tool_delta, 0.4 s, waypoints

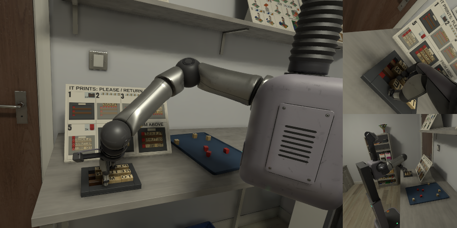R -164 350 554, 0 100 2, -37 -1 93, 18, tips 13 17 104, 13 57 105, 5 38 53, -8 37 47. Base. Camera 379, 2 23 97, 99 -10 0

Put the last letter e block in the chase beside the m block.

R500500487500500500501t501502500i500505501m500500500r500500500 B500500500
